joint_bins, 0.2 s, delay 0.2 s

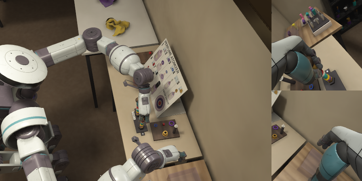R joints 126 91 -59 104 89 -84 14, 620 -597 297, 0 0 -100, 100 0 0, 119, tips 21 -14 152, 30 130 154, 6 130 155. L joints 129 10 -84 86 110 -63 -30, 673 -265 131, 0 0 -100, 22 98 0, 0, tips 24 -49 152, 34 -68 155, 6 -71 154. Torso joints 272. Camera 306 -910 1409, 26 53 -81, 91 -41 3

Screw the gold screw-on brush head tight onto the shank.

128 128 128 128 128 128 128 255 128 128 128 128 128 128 128 128 128 127 105 133 92 141 75 51 0 128 128 128 128 128 128 128 128 128 128
